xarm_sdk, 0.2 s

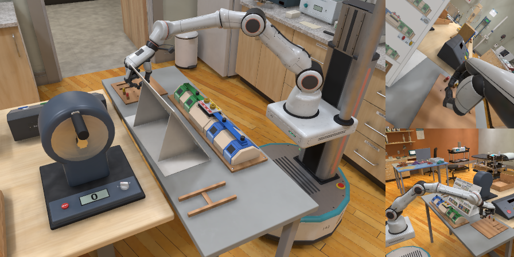R 765 -366 54, 10 2 -99, 99 13 10, 0, tips 24 51 155, 26 80 157, 9 63 93, -15 59 83, -31 58 75. Base. Camera 1107 1013 825, -34 -73 -59, -91 41 2
arm.set_servo_cartesian([765.1, -366.0, 53.7, 174.0, -0.3, 97.4])
arm.set_gripper_position(0)
arm.move_thumb(24.5, 50.7, 154.7)
arm.move_index(26.3, 80.0, 156.7)
arm.move_middle(9.2, 62.7, 92.6)
arm.move_ring(-14.5, 59.5, 83.0)
arm.move_little(-30.7, 58.2, 75.2)
base.move(0.0, 0.0, 0.0)

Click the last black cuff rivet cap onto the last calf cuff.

arm.set_servo_cartesian([724.0, -341.5, 70.0, 174.4, -0.5, 97.5])
arm.set_gripper_position(1)
arm.move_thumb(24.7, 53.9, 153.0)
arm.move_index(26.9, 76.1, 155.0)
arm.move_ring(-14.5, 60.5, 81.4)
arm.move_little(-30.4, 58.2, 74.7)
base.move(0.1, 0.0, 0.0)
